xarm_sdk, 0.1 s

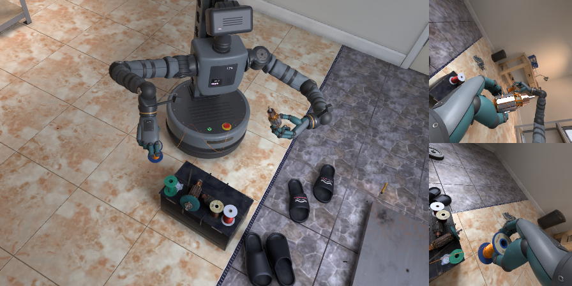R 448 -370 518, -3 4 -100, 98 -20 -3, 27, tips 16 24 123, 24 70 125, 6 64 125, -10 43 55, -22 42 50. L 451 105 564, -49 -86 15, -82 51 26, 34, tips 10 -20 124, 23 -70 125, 6 -69 125, -10 -43 56, -22 -42 51. Camera 1254 -508 1595, -57 26 -78, 29 95 11
right.set_servo_cartesian([447.9, -370.2, 517.6, -178.1, -2.1, 78.5])
right.set_gripper_position(242)
right.move_thumb(15.6, 24.5, 122.9)
right.move_index(24.2, 69.8, 124.7)
right.move_middle(6.5, 63.8, 124.8)
right.move_ring(-9.9, 42.7, 55.5)
right.move_little(-21.9, 42.0, 50.4)
left.set_servo_cartesian([451.3, 105.1, 564.1, 60.0, -72.8, -0.6])
left.set_gripper_position(302)
left.move_thumb(10.5, -20.2, 124.4)
left.move_index(23.4, -69.8, 124.9)
left.move_middle(6.2, -68.9, 125.4)
left.move_ring(-10.3, -43.3, 55.6)
left.move_little(-22.0, -41.9, 51.1)

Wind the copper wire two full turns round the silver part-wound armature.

right.set_servo_cartesian([450.9, -383.3, 508.0, -178.9, -1.6, 75.0])
right.set_gripper_position(109)
right.move_thumb(17.1, 49.6, 115.8)
right.move_index(22.1, 55.0, 120.9)
right.move_middle(6.0, 51.8, 119.8)
right.move_ring(-10.1, 43.0, 55.2)
right.move_little(-21.6, 42.0, 50.4)
left.set_servo_cartesian([451.7, 108.2, 563.9, 48.4, -65.6, 8.3])
left.set_gripper_position(170)
left.move_thumb(17.9, -57.3, 112.5)
left.move_index(21.2, -53.7, 120.2)
left.move_middle(5.5, -53.4, 118.5)
left.move_ring(-10.6, -42.6, 56.0)
left.move_little(-21.3, -40.9, 51.9)
